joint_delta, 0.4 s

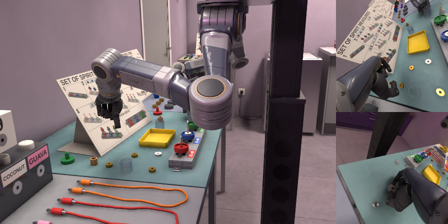R joints 88 54 -112 100 86 -91 -100, 248 -252 5, -9 -6 -99, -51 86 -1, 8, tips 17 30 106, 18 63 108, 6 44 68, -10 40 61, -21 40 55. L joints 88 60 -87 107 87 -75 -46, 393 270 133, 0 0 -100, -50 87 0, 17, tips 17 -24 107, 17 -69 108, 6 -43 74, -10 -40 66, -22 -39 60. Torso joints 656. Base. Camera -16 1117 447, 26 -92 -28, -96 -26 -4

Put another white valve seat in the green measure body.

R501507511514509490511492t500504497i501494497m500500496r500501496l500501498 L500500500500500500500499t500500500i500500500m500500500r500501501l500500500 B500500500
